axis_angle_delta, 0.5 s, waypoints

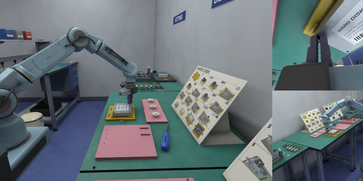R 427 -491 871, 0 0 -100, -72 69 0, 5. Base. Camera -508 -496 1219, 96 -3 -29, -3 -100 0

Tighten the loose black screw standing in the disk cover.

position: 0.0 0.0 0.0; rotation: 0.00 -0.01 -1.00 10.2; gripper: 0.0
base: -0.1 0.0 0.0
